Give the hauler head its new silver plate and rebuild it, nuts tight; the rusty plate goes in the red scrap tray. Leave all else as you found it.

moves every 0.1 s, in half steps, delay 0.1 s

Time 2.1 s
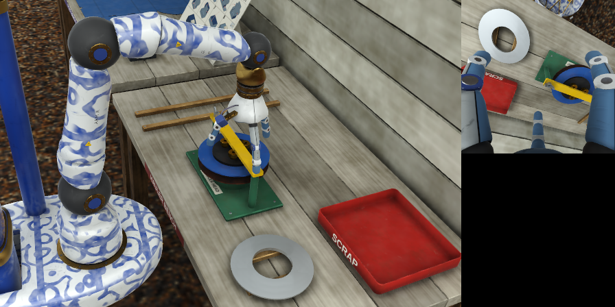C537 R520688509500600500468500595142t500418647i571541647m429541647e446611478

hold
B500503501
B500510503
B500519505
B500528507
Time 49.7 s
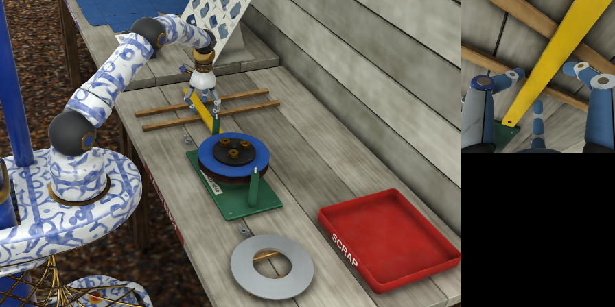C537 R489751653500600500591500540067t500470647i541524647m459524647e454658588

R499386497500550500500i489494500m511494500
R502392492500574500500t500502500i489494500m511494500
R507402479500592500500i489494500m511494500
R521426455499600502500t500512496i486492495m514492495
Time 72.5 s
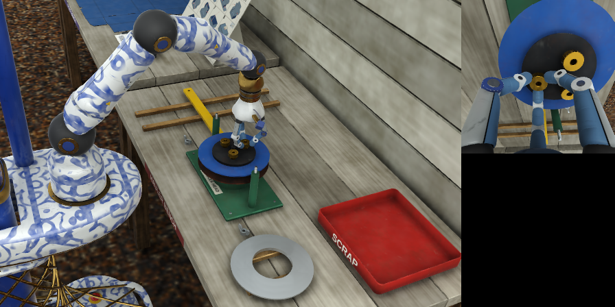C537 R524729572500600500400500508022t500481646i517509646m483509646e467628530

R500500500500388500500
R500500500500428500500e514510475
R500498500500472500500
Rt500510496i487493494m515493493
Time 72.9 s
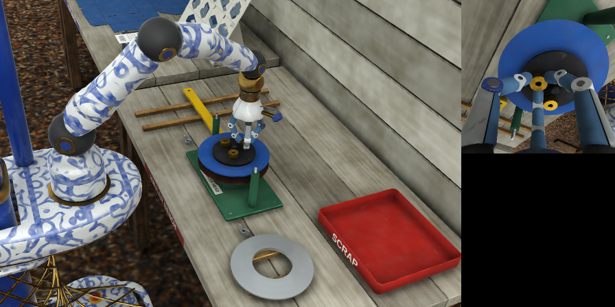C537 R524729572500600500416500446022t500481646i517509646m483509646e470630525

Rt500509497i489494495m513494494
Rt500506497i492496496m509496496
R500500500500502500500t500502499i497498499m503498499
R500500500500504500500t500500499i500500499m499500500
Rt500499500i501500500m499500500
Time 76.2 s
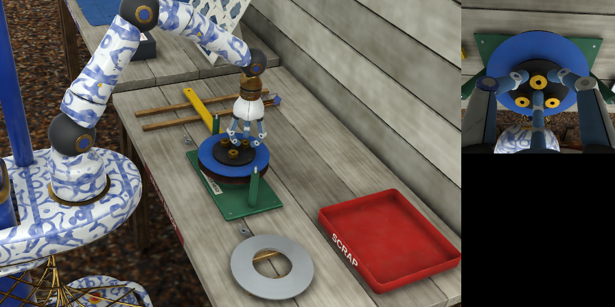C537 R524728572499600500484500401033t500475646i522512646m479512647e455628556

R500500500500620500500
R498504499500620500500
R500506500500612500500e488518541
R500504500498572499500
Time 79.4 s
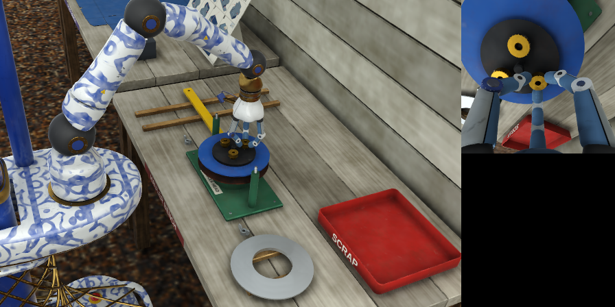C537 R524729572500600500581500559022t500481646i517510646m484508646e459626544

R499498502499378502500
R499498502499380502500
R500498500500380500500
R498498499500380500500t500512494i486489492m517495492
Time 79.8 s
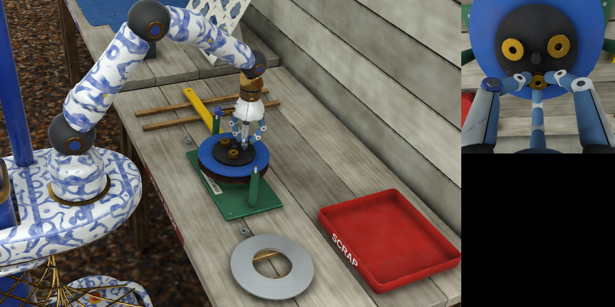C537 R525729572499600499505501600022t500481646i517509646m484508646e462626540

R498498499500380500500
R498498499500380500500
R498498499500380500500
R498498499499380502500
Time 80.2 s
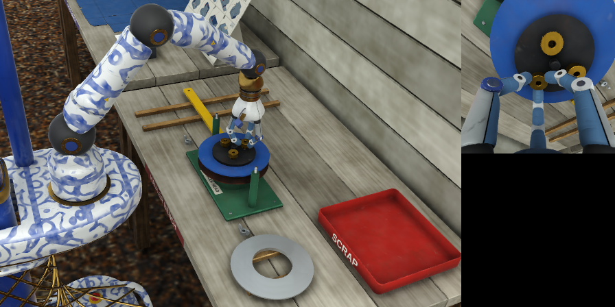C537 R524729572500600500426500567022t500481646i518509646m484509646e464627534

R500496500499380502500
R500498500502380501500
R498496499502380501500
R499494497500386500500m514491492
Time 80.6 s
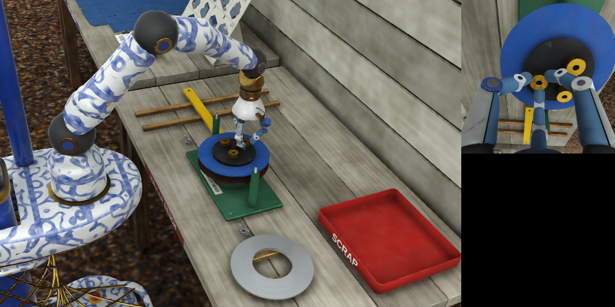C537 R524728572499600500401499486022t500481646i519508646m486511646e467628529

R501496498500428500500
R500498500500474500500i483492491
R499498502500496500500
hold
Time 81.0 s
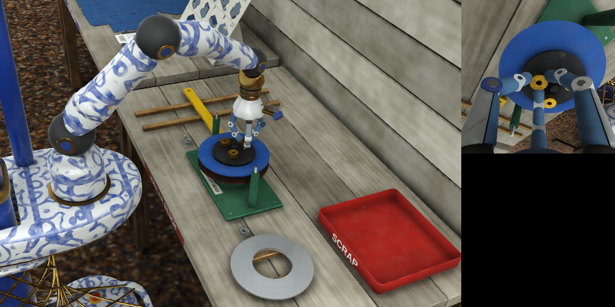C537 R524728572499600499416499446022t500481646i519509646m485510646e469629525

R503494499500506500500
R509464495500532500500
R518434490501562498500
R532440484501588498500
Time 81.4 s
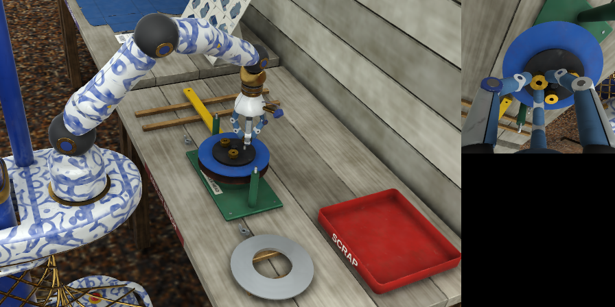C537 R526723571500600500409499460022t500481646i519509646m485510646e468628526

R546466477500602500500
R557488471499606502500
R560496470500606500500i483491491m513491493
R560498470500608500500
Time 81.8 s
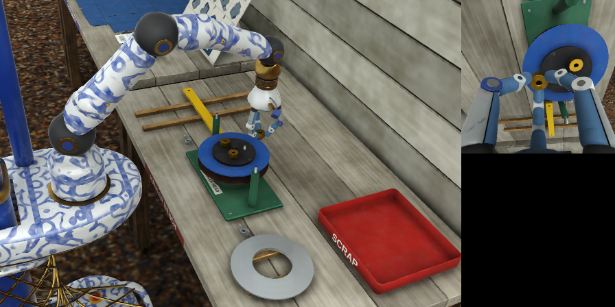C537 R536716566499600500405499532022t500481646i519509646m485510646e468628528

R560498470500608500500
R560500470498606499500
R560502470499608497500
R557506471501608498500
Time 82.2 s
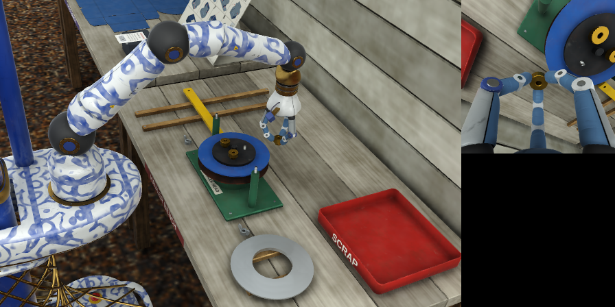C537 R549716560499600500456500590022t500481646i518510646m484509646e474634531

R555512470500608500500
R552530473500606500500
R545550479498604499500m515493492
R532578484498594499500
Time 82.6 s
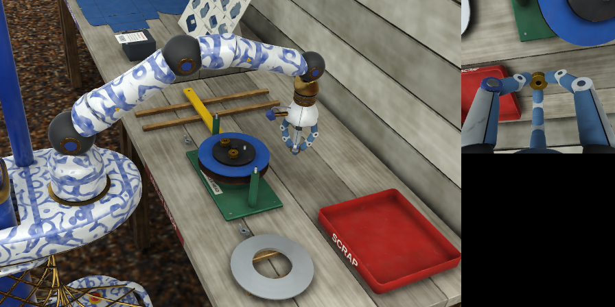C537 R560721554499600500532500595022t500481646i518510646m484509646e482644534

R519602491499582497500
R509612495501568498500
R501608498501554498500
R498590499501542498500
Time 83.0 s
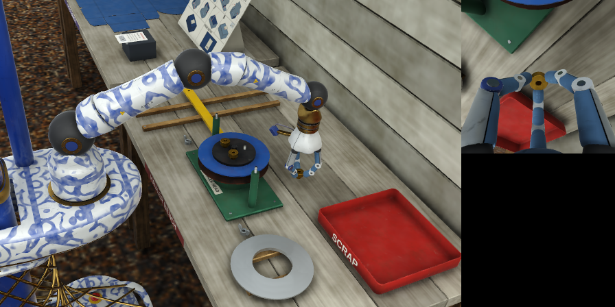C537 R564742553499600500578501562022t500481646i518510646m485509646e488654537

R497568501501532498500
R498548499500522500500
R500536500500516500500
R502518501
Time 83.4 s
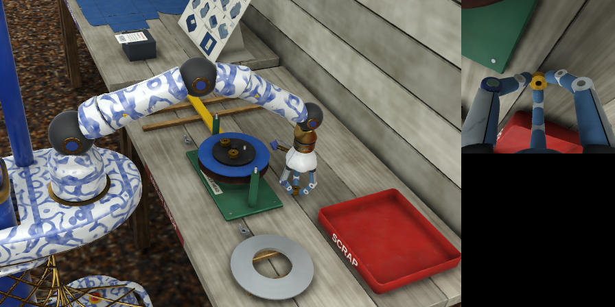C537 R563756553499600500590501544022t500481646i518510646m485509646e491660539

hold
hold
Rt500509497i487492494m511494495
R498500499500498500500t500503499i496497498m504498498
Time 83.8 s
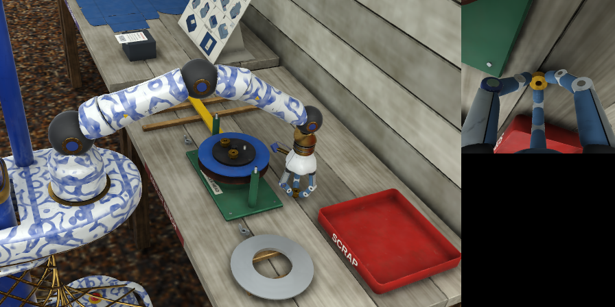C537 R564758553499600500591500542022t500481646i518510646m485509646e491661539

Rt500499500i501500500m499500500
R500492500500498500500i501501500m499501500
R499452502500502500500t500499500i501501500m499501500
R499408502500512500500t500498500i502501500m499501500
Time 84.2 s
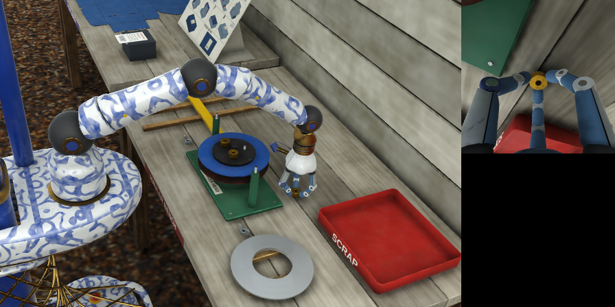C537 R564754553499600500591501542026t500479646i520511646m483510647e490659539

R500384500500534500500t500495500i504502500m494503500
R500384500500556500500i503502500m494503500
R493392501500580500500t500497500i502502500
R481408502499598502500t500498500
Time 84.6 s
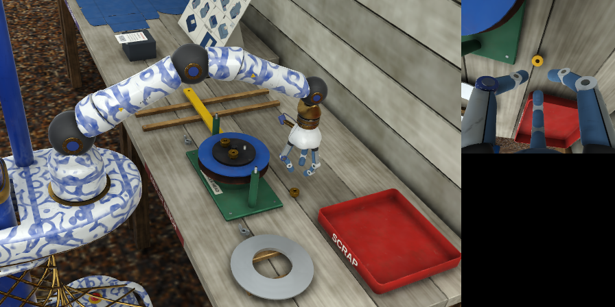C537 R563733553500600500599500514035t500475646i523512647m478513647e486652539

R467434505499606502500
R455458508500608500500
R443474509500608500500
R437484508500608500500
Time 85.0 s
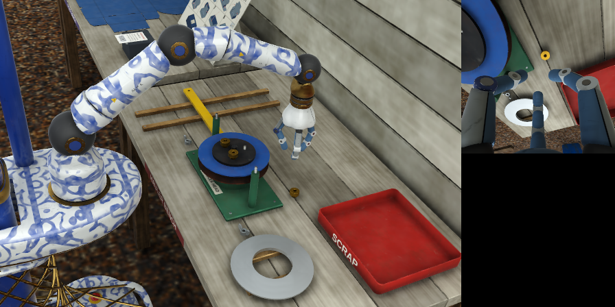C537 R556720554500600500580500441037t500473646i523513647m477513647e478642543

R434494509499608502500
R431498510499608502500
R431498512500608500500
R429498511500608500500
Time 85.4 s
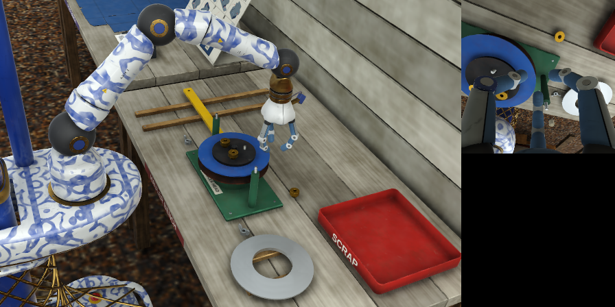C537 R540719557500600500504500400037t500473646i523513647m477513647e463630549

R430500509500610500500
R431500510499610502500
R431500510499608502500
R435502512500608500500
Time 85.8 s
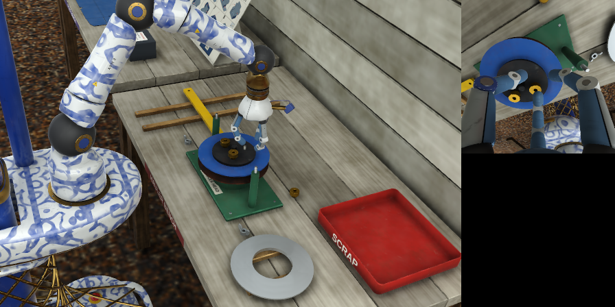C537 R527719558500600500439500421037t500473646i523513647m477513647e453625552

R445508510500608500500
R458512505501600503500e467500529
R479508503501564503500e482506529
R494502504499524502500
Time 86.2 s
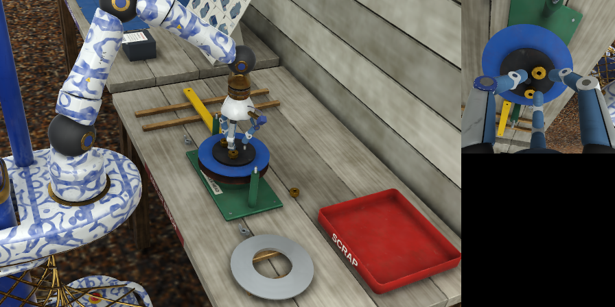C537 R516721560500600500402500482037t500473646i523513647m477513647e443622556

R500500500
hold
R500504500
R500524500e504512520
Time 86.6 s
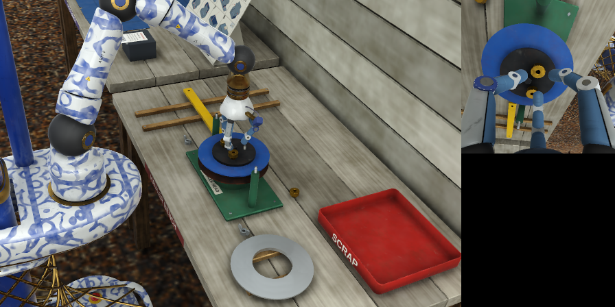C537 R516721560499600500401499487037t500473646i523513647m477513647e443623558

R500544500e509524537
R500546500e508528539
R501534498e508520526
R499518497
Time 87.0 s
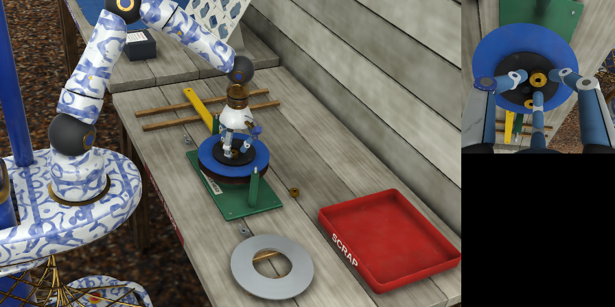C537 R516729560499600500401499487037t500473646i523513647m477513647e445627564

hold
R500500500
hold
Rt500502501i498499500m503498500
R500500500500498500500t500504501i496498500m505497500
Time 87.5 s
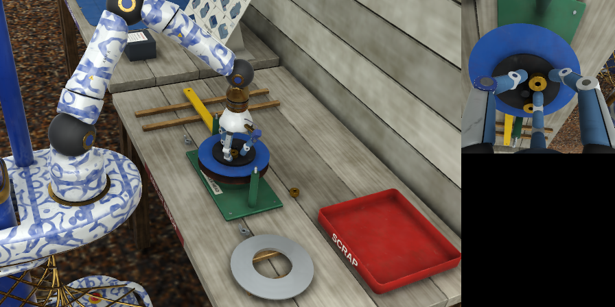C537 R516730560499600500401499487037t500473646i523513647m477513647e445628565

Rt500504500i496498500
R500500500500496500500t500506500i496498500m505497500
Rt500506500i496498500m505497500
R500498500500496500500t500505500i496497500m503499500
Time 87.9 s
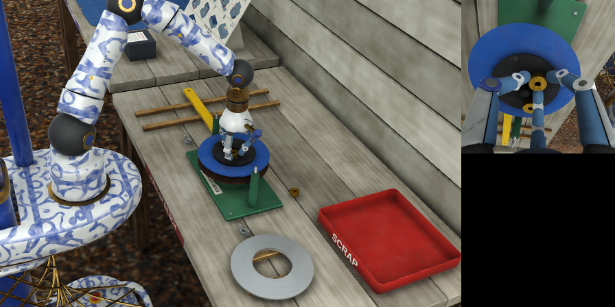C537 R516730560499600500401499484026t500479647i518511647m482510647e445628565

Rt500500499i496497500m500500499
R498500499500498500500t500505498i496497498m506496497
R498500499500488500500t500510496i490494495m513493494
R500500500500448500500t500512495i489494493m515492493
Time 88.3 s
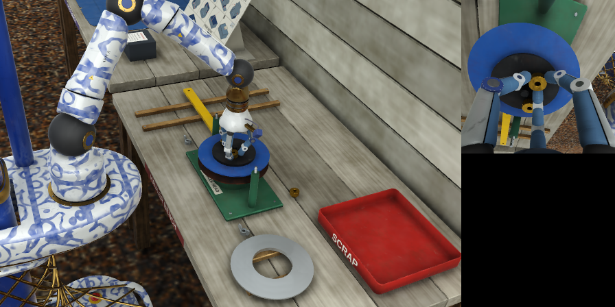C537 R516730560499600500402499482024t500480647i517510647m482509647e445628565

R500500500500406500500i489494494
R500498500500386500500
R500498500500382500500t500512495i487492493m515492492
R500498500500380500500t500514494i485491492m517491491
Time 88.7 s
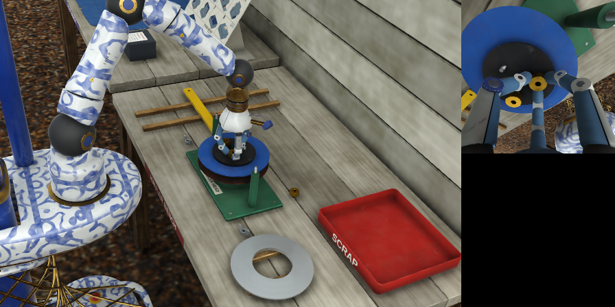C537 R516730560499600499443499418022t500481647i517510646m483509647e447625558

R498498499502378501500m518490490
R498498499502378501500
R498498499500380500500
R500498500500380500500
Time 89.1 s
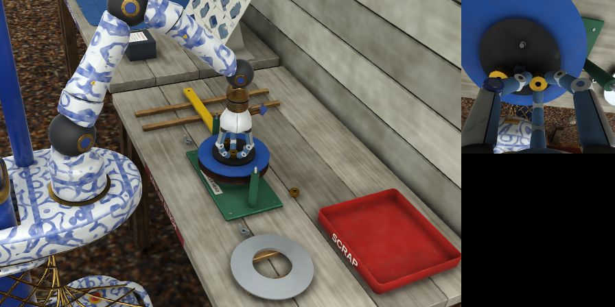C537 R516730560499600500517500401022t500481647i517510646m484509647e448623552

R500498500500380500500
R500498500500380500500i484490491
R498498499500380500500
R500498500502380501500
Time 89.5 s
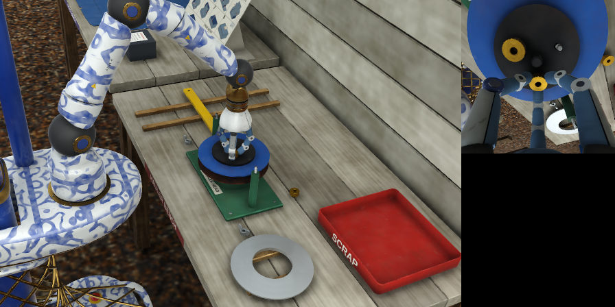C537 R516730560500600499587500450022t500481647i517510646m483509647e450622547

R500498500502380501500
R500498500500380500500
R500498500500380500500
R500500500500380500500
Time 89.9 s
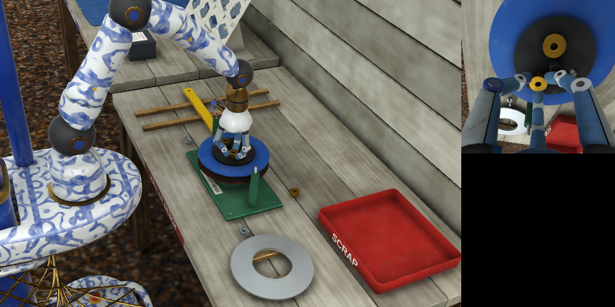C537 R516730560500600500594500534022t500481647i516511646m483509647e452621542

R498500499500378500500t500512494i489489493m516492492
R498500499500378500500t500511495i490490494m515493493
R498500499499380502500t500513494i488489493m516492492
R500500500500380500500t500514494i486488492m518490491
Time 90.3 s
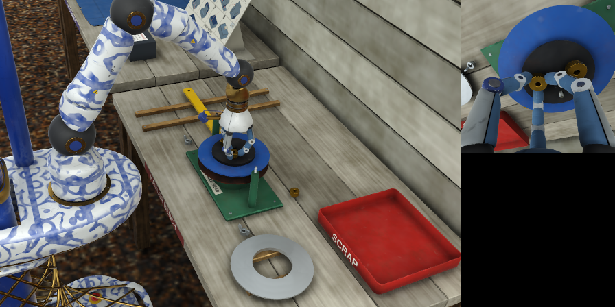C537 R516730560500600500533500594022t500481647i516511646m483509647e453621537

R500500500500380500500
R498498499500380500500e503500488
R498500499500380500500
R498500499500380500500
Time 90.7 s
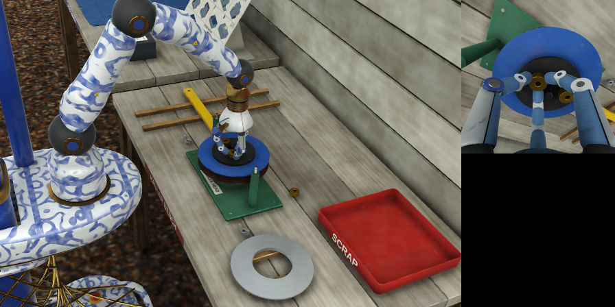C537 R516730560499600500448500585022t500481647i516510646m484509647e455621533

R498500499500380500500
R500500500500380500500
R500500500500380500500m518493490
R500500500500390500500
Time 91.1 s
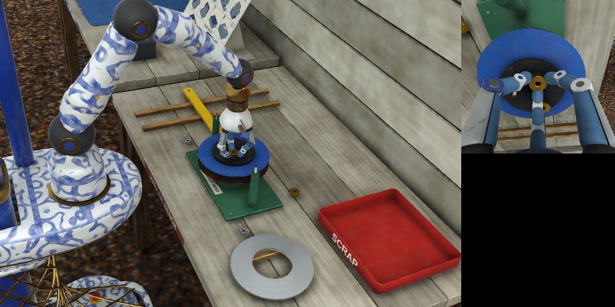C537 R516730560499600500400499504022t500481647i516510646m484509647e457621528

R498502499500398500500e514506469
R498500499500424500500e517508459
R501500498500462500500
Rm516491491
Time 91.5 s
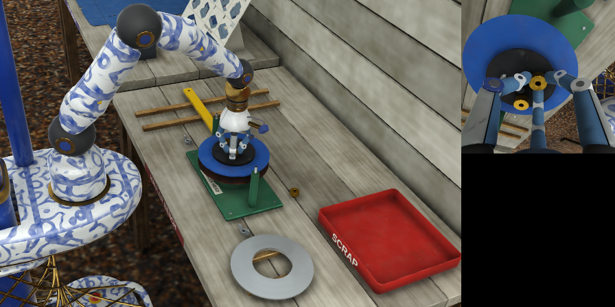C537 R516730560499600499412499453022t500480647i517509646m484509646e459622523

R500500500t500513494i487490492m515492492
Rt500512495i489490494m513493494
Rt500506497i494495497m507496497
R500500500502502501500t500501500i499500500m500499500
R500500500500504500500t500499500i501500500m499500500e505502489
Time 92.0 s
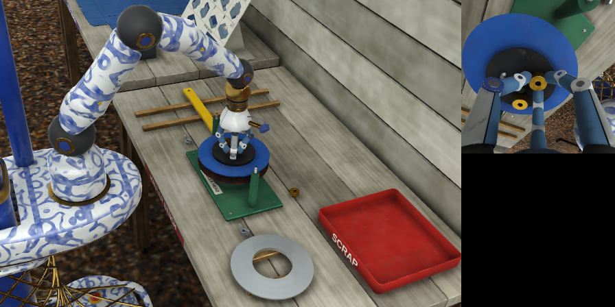C537 R516730560499600500412499452023t500480647i517510646m484509647e459622522

R500500500500504500500t500499500i501501500m499501500e506504487
R500498500500530500500t500498499i501501499m499501499e499500497
R500490500500574500500t500498499i502501499m498501499
R500486500500608500500t500496500i503502500m496502500
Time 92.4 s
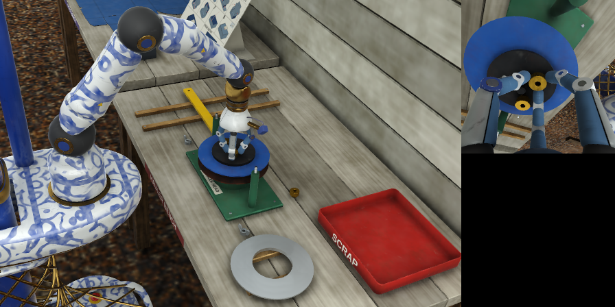C537 R516730560499600500406499467027t500477647i519511646m482511647e460623521

R500492500500620500500t500497500i502501500m497501500
R502498501500620500500t500499500m498501500
R502500501500620500500
R500500500500620500500
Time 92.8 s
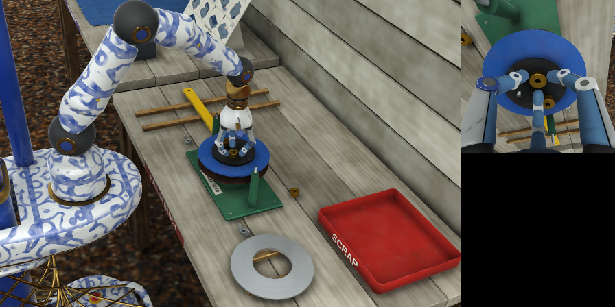C537 R516728560500600500414500551033t500475647i521512646m479512647e457621525

R500498500500620500500i501500501
R500498500499620502500
R500500500499620502500
R500500500500620500500
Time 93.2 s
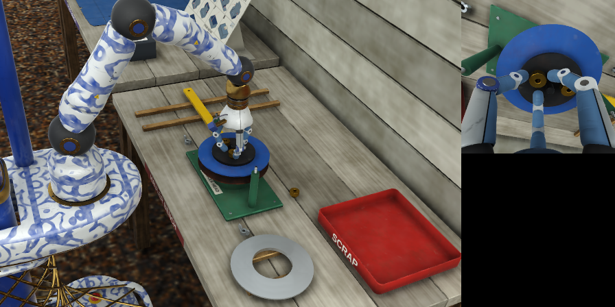C537 R516728560499600500495500600034t500475647i522512647m479512647e455620531

R500500500500620500500
R500500500500620500500
R500500500500620500500
R500500500500620500500
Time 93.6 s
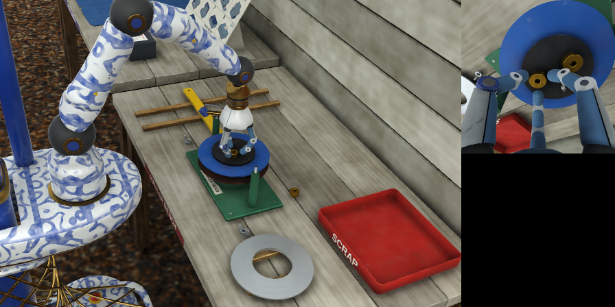C537 R516728560500600500566500575034t500475647i522512647m479512647e454620534

R500498500500620500500
R500500500500620500500
R500500500500620500500
R500500500500620500500
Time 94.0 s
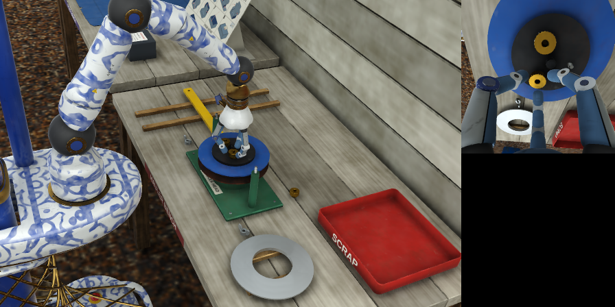C537 R516728560500600500600500497034t500475647i522512647m479512647e452620538

R500498500500620500500
R499500497500620500500
R498500499500622500500
R500500500500622500500
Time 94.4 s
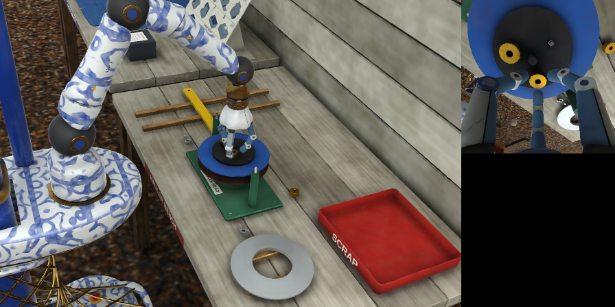C537 R516728560500600500551500414034t500475647i522512647m479512647e450621543

R500500500500620500500
R500500500500620500500
R500498500500620500500
R500498500500620500500
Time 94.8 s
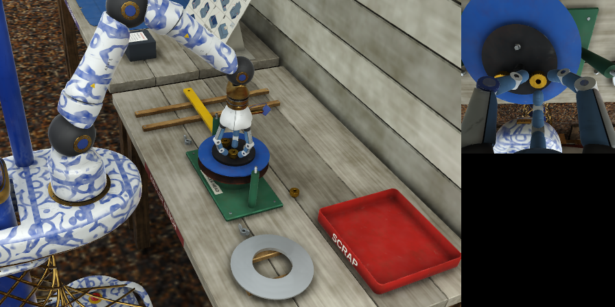C537 R516728560499600500477500403033t500475647i522512647m479512647e449621547

R500500500500620500500e490508535
R500504500500620500500
R500510500500620500500
R500510500499594502500e493518543
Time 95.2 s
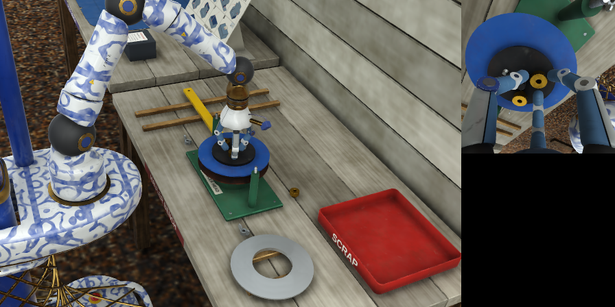C537 R516729560500600500410500456033t500475647i522512647m479512647e447623553

R500506500497546501500
R500500500498512499500
R501500498
R500500500
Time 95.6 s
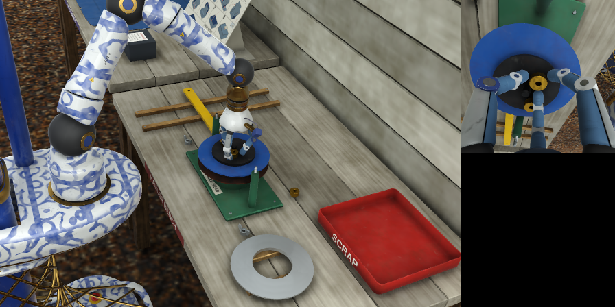C537 R516730560499600500401499487033t500475647i522512647m479512647e447625559

Rt500505500i495497500m504498500
R500498500500498500500e497502505
R500498500500496500500t500505500i495497500m504498500e498504510
R500500500500496500500t500505500i494497499m504497500e497504512
